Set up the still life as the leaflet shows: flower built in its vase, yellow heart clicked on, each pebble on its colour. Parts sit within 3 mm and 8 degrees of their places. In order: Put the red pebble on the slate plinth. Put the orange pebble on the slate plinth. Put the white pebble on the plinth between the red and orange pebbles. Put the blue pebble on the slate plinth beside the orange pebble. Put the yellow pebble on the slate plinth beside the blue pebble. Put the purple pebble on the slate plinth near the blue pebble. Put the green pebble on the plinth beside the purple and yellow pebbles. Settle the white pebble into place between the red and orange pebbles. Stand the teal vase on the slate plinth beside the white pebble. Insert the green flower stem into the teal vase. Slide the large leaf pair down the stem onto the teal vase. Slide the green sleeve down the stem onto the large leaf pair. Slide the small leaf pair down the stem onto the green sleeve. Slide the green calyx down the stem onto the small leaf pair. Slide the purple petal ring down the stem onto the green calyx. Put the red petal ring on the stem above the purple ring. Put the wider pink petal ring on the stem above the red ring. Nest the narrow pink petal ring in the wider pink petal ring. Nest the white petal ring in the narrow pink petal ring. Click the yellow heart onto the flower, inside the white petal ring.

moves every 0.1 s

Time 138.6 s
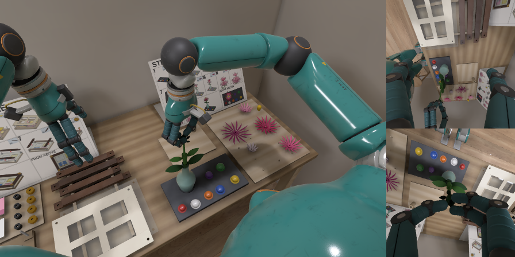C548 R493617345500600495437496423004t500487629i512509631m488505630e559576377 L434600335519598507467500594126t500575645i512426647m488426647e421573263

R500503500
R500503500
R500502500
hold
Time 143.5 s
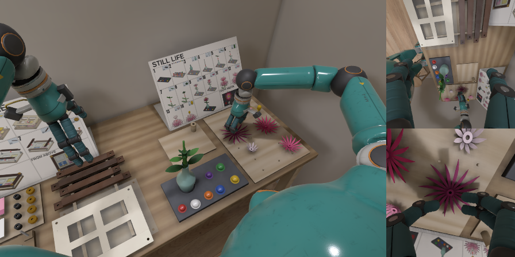C548 R543674407500600500436500423034t500474629i512525631m488525630e615605389 L434600335519598507467500594126t500575645i512426647m488426647e421573263

R501512502
hold
hold
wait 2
R500507500t500505500i500495499m500496500e498500500
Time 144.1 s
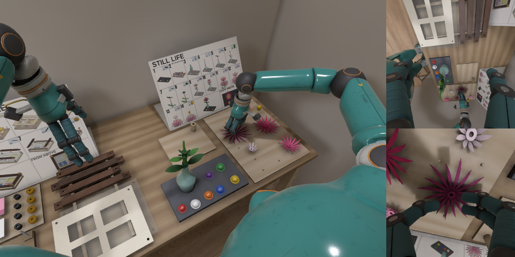C548 R544676407500600501436500423034t500474629i512525631m488525630e615607389 L434600335519598507467500594126t500575645i512426647m488426647e421573263

R500514499t500506500m500495500
R500517499i500495500
R500516500t500503500i500495500m500495500
R500509500t500502500i500495500m500495500
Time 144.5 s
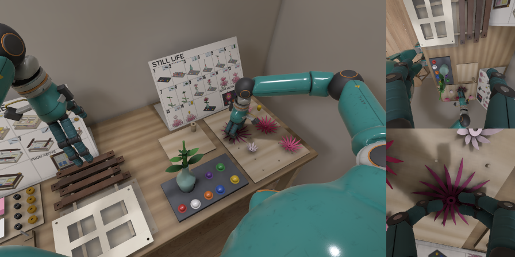C548 R543683407500600500436500423023t500480629i512520631m488520630e614609389 L434601335519598507467500594126t500575645i512426647m488426647e421573263

Rt500502500i500495500m500495500
Rt500503500i500495500m500495500
R500500500t500503500i500495500m500495500
Rt500504500i500495500m500495500
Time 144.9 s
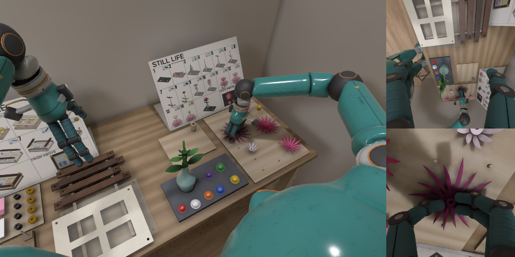C548 R543683407500600501436500423015t500482630i512514631m488514630e614610389 L434600335519598507467500594126t500575645i512426647m488426647e421573263

Rt500504500i500495500m500495500
Rt500504500i500495500m500495500
Rt500504500i500495500m500495500
Rt500504500i500495500m500495500
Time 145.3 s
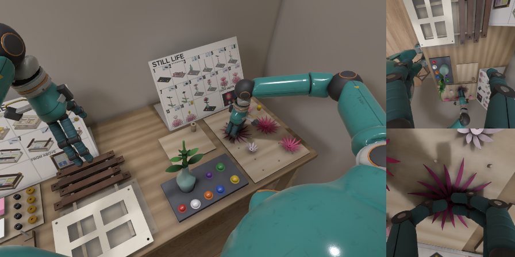C548 R543683407500600501436500423006t500486630i512509631m488509631e614610389 L434600335519598507467500594126t500575645i512426647m488426647e421573263

Rt500501499i500499500m500499500
Ri500499499m500499499
Ri500499498
R500500500t500502498
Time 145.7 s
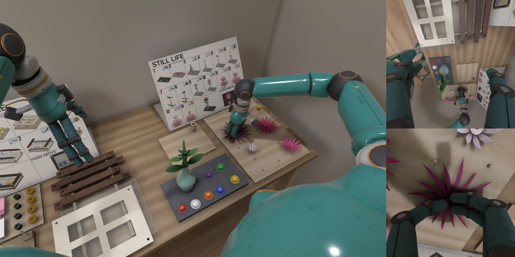C548 R543683407500600501436500423005t500486630i512508631m488508631e614609389 L434600335519598507467500594126t500575645i512426647m488426647e421573263

R500496500
R500492500
R500490500
R500491500
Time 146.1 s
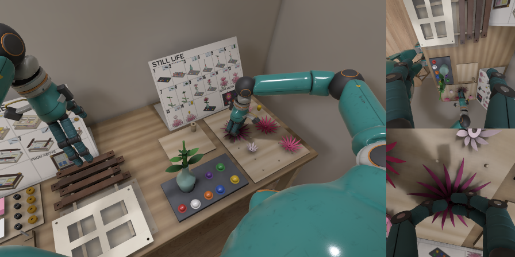C548 R544680407500600501436501423005t500486630i512508631m488509631e615608389 L434600335519598507467500594126t500575645i512426647m488426647e421573263

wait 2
R500500500
hold
R500499500
R500492500
